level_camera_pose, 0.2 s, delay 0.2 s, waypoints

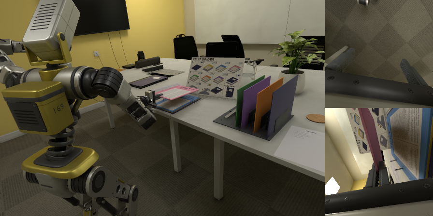R -57 454 1241, 72 6 69, -4 100 -5, 4. L -615 273 1128, 0 100 0, -95 0 31, 110. Base. Camera 548, -4 40 91, 99 10 0
R486613560572506569496600495004 L346568532500600500405500531110 B500500500

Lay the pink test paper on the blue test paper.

R485619561573506569496600496001
